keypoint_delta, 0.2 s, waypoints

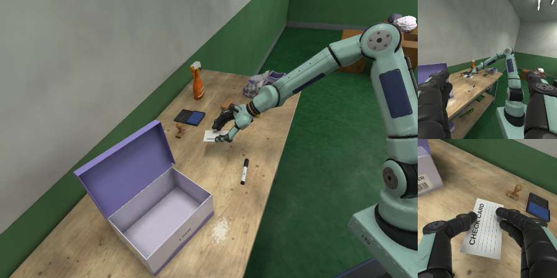R -5 717 833, -74 66 8, -1 -14 99, 43, tips 0 -33 176, 15 27 176, -15 38 178. L 364 305 96, -16 7 98, 97 -16 17, 152, tips 0 92 177, 15 -91 178, -15 -91 178. Camera 843, -4 67 74, 100 6 0

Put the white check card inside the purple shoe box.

R494484463503498502497503472t500507498i500500500m500490498 L500500500
